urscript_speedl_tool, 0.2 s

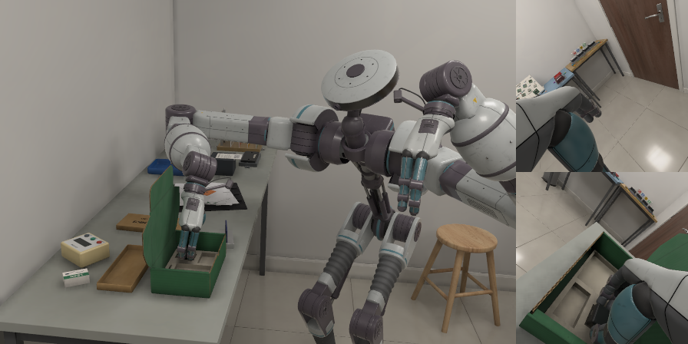R -183 720 1410, -14 99 7, -9 6 -99, 33, tips 22 30 154, 30 84 154, 7 85 154. L 341 386 1041, 0 100 -1, 44 1 90, 119, tips 22 14 152, 30 -130 154, 6 -130 154. Base. Camera 764, 1 32 95, 100 -3 0

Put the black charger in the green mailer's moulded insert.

speedl(in_tool([-0.004, 0.002, 0.000, 0.00, 0.00, 0.00]), a=5) # right
rq_move(214) # right
set_thumb([0.000, -0.048, 0.008]) # right
set_index([0.003, 0.031, 0.009]) # right
set_middle([0.004, 0.015, 0.006]) # right
speedl(in_tool([0.000, 0.000, 0.000, 0.00, 0.00, 0.00]), a=5) # left
rq_move(0) # left
set_thumb([0.000, 0.000, 0.000]) # left
set_index([0.000, 0.000, 0.000]) # left
set_middle([0.000, 0.000, 0.000]) # left
set_base([0.000, 0.000, 0.00])
